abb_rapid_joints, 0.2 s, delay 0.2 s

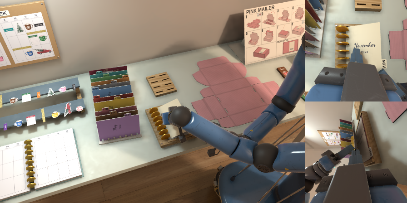R joints -36 -11 108 -77 -78 155, 478 -185 63, 75 -63 -20, -32 -8 -94, 1. L joints -33 40 63 28 -82 -53, 569 -230 67, 3 -57 -82, -100 -5 0, 0. Torso joints 588. Base. Camera 759 470 1035, -10 -64 -77, -99 12 3
T_ROB_R: MoveAbsJ [-36.5,-10.9,107.5,-76.6,-78.3,155.4], vmax, fine, tool0;
T_ROB_R: g_MoveTo 0.6;
T_ROB_L: MoveAbsJ [-33.4,39.8,62.7,27.7,-81.5,-52.8], vmax, fine, tool0;
T_ROB_L: g_MoveTo 0.0;
Set_torso [588.3];
Set_base [0.0,0.0,0.0];

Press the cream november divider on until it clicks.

T_ROB_R: MoveAbsJ [-36.5,-10.9,107.7,-76.5,-78.3,155.3], vmax, fine, tool0;
T_ROB_R: g_MoveTo 12.6;
T_ROB_L: MoveAbsJ [-33.5,39.7,60.8,27.9,-79.7,-53.7], vmax, fine, tool0;
T_ROB_L: g_MoveTo 0.1;
Set_base [-0.2,0.0,0.0];
